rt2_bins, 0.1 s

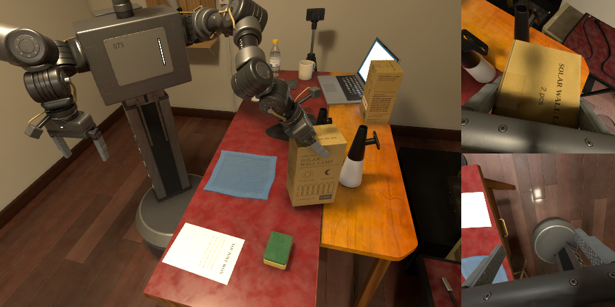R 454 -270 301, 0 0 -100, -64 -77 0, 110. L 714 335 244, 27 58 -77, 90 -43 0, 99. Camera 1187 -168 757, -70 32 -63, 47 88 -8

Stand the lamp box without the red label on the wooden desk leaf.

0 128 128 128 128 128 128 0 137 133 128 128 128 117 35
